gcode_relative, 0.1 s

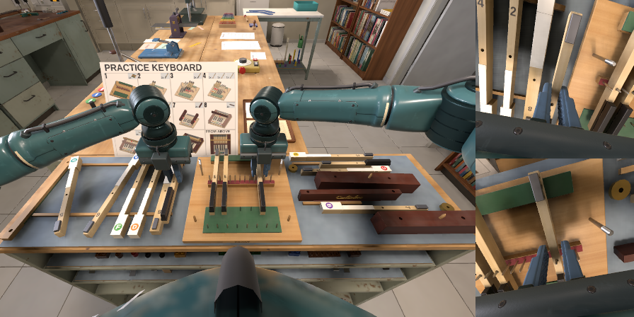R 486 -61 66, 1 0 -100, 1 -100 0, 21. L 450 163 86, 1 0 -100, 1 -100 0, 11. Base. Head 0 45. Camera 111 0 489, 71 0 -70, 0 -100 0

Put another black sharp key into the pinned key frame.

T1 G91 G1 X0.5 Y-1.0 Z10.7
T2 G91 G1 X3.3 Y-15.8 Z12.7 A0.0 B0.0 C0.0 S0.0
